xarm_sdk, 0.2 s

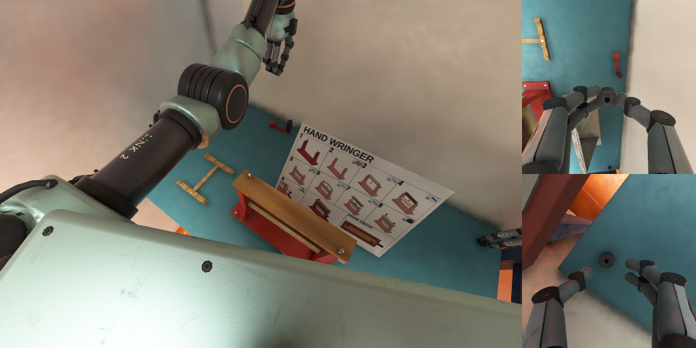R 370 -717 62, 0 0 -100, -35 94 0, 46, tips 0 -32 146, 12 31 146, -12 31 147. L 687 64 350, 10 -2 -100, 88 -46 9, 20, tips 0 18 145, 12 -19 146, -12 -18 146. Base. Camera 119 9 692, 48 9 -87, 19 -98 0
right.set_servo_cartesian([370.4, -716.7, 62.2, 179.7, 0.1, -159.3])
right.set_gripper_position(307)
right.move_thumb(0.0, -31.8, 145.6)
right.move_index(11.5, 30.8, 146.3)
right.move_middle(-11.5, 30.8, 146.8)
left.set_servo_cartesian([687.4, 63.9, 349.7, 174.6, -1.6, 62.6])
left.set_gripper_position(134)
left.move_thumb(0.0, 18.4, 145.0)
left.move_index(11.5, -18.8, 145.9)
left.move_middle(-11.5, -18.4, 146.2)
base.move(0.0, 0.0, 0.0)

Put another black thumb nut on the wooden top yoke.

right.set_servo_cartesian([368.7, -719.0, 58.9, 180.0, -0.1, -159.3])
right.set_gripper_position(309)
right.move_thumb(0.0, -31.7, 145.6)
right.move_index(11.5, 31.0, 146.3)
right.move_middle(-11.5, 31.0, 146.8)
left.set_servo_cartesian([687.7, 64.2, 349.7, 174.5, -1.5, 62.6])
left.set_gripper_position(36)
left.move_thumb(0.0, 0.6, 137.4)
left.move_index(11.5, -4.0, 140.1)
left.move_middle(-11.5, -4.7, 141.2)
